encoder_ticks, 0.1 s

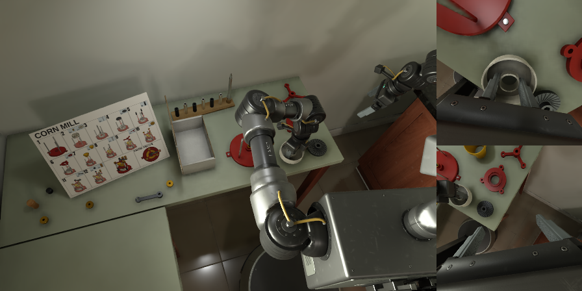R joints 118 33 -125 103 -46 13 -72, 584 -200 232, 20 28 -94, 81 -58 0, 110. L joints 86 7 -110 90 -70 -4 35, 496 61 33, 0 0 -100, 67 -75 0, 39. Torso joints 753. Base. Camera -82 440 1128, 49 -5 -87, -7 -100 2
3386,2423,626,3216,1521,2198,1224,110,3025,2125,801,3068,1254,2000,2442,39,753,0,0,2048

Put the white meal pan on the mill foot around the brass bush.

3383,2424,625,3217,1523,2194,1223,110,3109,2136,795,3128,1251,2064,2487,27,756,0,0,2048
